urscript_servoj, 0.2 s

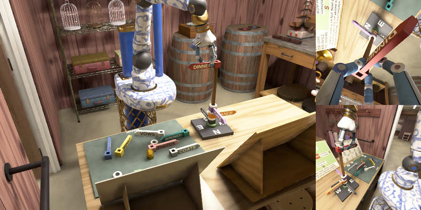R joints -5 5 15 95 11 70 -159, 451 193 365, 8 25 -96, -100 6 -7, 24, tips 0 -14 149, 14 10 147, -25 15 147. Torso joints 589. Base. Camera 1335 -412 731, -82 32 -48, 38 92 -4
servoj([-0.0885, 0.0949, 0.2702, 1.6618, 0.1951, 1.2256, -2.7831])
rq_move(211)
set_thumb([0.000, -0.014, 0.149])
set_index([0.014, 0.010, 0.147])
set_middle([-0.025, 0.015, 0.147])
set_torso([0.589])
set_base([0.000, 0.000, 0.0000])

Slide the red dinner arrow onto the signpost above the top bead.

servoj([-0.0888, 0.0993, 0.2708, 1.6939, 0.1952, 1.1892, -2.7890])
rq_move(237)
set_thumb([0.000, -0.001, 0.143])
set_index([0.009, 0.000, 0.144])
set_middle([-0.020, 0.008, 0.144])
